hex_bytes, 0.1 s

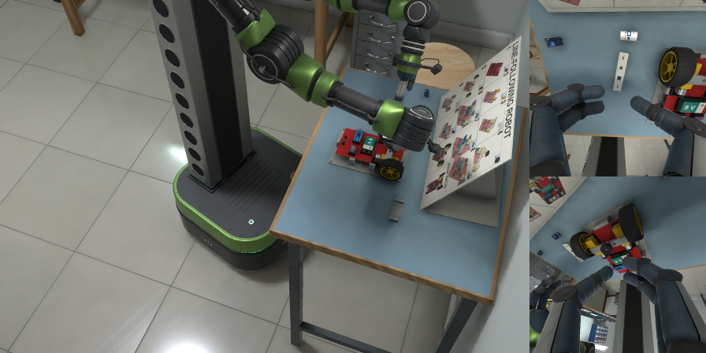R 279 1114 949, -19 90 40, -71 16 -68, 12, tips 0 -15 145, 12 14 147, -12 15 146. L 329 1162 1148, 0 100 0, -40 0 -92, 30, tips 0 24 130, 12 -24 130, -12 -23 131. Base. Camera 2059, -4 80 60, 100 5 0

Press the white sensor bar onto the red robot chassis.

7F37E68037F9803803E838008008008008008008008008008007E58017F8800800C2F8008008008008008008008008007B38A47AA
